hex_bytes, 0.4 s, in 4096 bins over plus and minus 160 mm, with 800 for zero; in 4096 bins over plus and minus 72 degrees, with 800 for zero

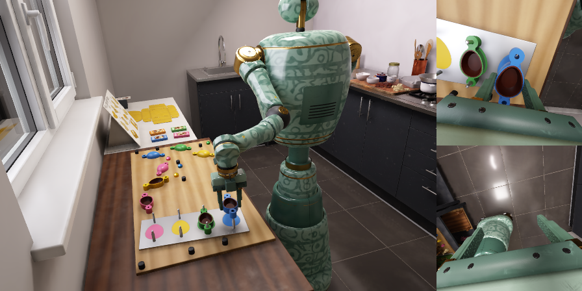R 503 591 1857, 0 100 0, 96 0 27, 110. L 1 610 877, 1 100 -1, 99 -1 17, 52. Base. Camera 695, -3 40 91, 100 6 0

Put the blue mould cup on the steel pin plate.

8008008008008008000008088028A7800800800916800800800
